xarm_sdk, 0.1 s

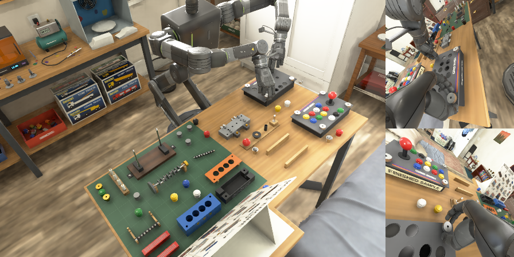R 541 23 866, 0 0 -100, 90 -44 0, 29, tips 15 25 124, 24 68 125, 6 68 125, -10 41 65, -21 40 59. L 415 217 865, 0 0 -100, -48 87 0, 29, tips 15 -25 125, 24 -69 126, 6 -68 126, -10 -40 66, -21 -39 60. Base. Camera 1192 -866 1735, -59 40 -70, 63 77 -10
right.set_servo_cartesian([541.3, 23.2, 866.4, -179.9, 0.2, 63.8])
right.set_gripper_position(255)
right.move_thumb(14.7, 24.6, 123.9)
right.move_index(23.8, 68.3, 125.2)
right.move_middle(6.4, 68.4, 125.4)
right.move_ring(-10.1, 40.6, 65.5)
right.move_little(-21.2, 39.6, 59.2)
left.set_servo_cartesian([415.1, 217.2, 864.5, 179.8, 0.0, -151.0])
left.set_gripper_position(256)
left.move_thumb(15.4, -24.8, 124.7)
left.move_index(23.8, -69.1, 125.5)
left.move_middle(6.2, -68.4, 125.5)
left.move_ring(-9.7, -40.2, 66.2)
left.move_little(-21.2, -39.4, 59.5)
base.move(0.0, 0.0, 0.0)

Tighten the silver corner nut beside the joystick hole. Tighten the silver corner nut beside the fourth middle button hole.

right.set_servo_cartesian([541.4, 23.3, 865.6, -179.8, 0.0, 83.8])
right.set_gripper_position(254)
right.move_thumb(14.3, 24.9, 124.0)
right.move_index(23.8, 67.6, 125.2)
right.move_middle(6.5, 67.6, 125.3)
right.move_ring(-10.1, 40.6, 65.7)
right.move_little(-20.8, 39.2, 59.5)
left.set_servo_cartesian([415.1, 216.9, 864.7, 180.2, -0.1, -130.6])
left.move_thumb(15.5, -24.6, 124.4)
left.move_index(24.3, -69.1, 125.5)
left.move_middle(6.2, -68.5, 125.5)
left.move_little(-21.0, -39.5, 59.5)
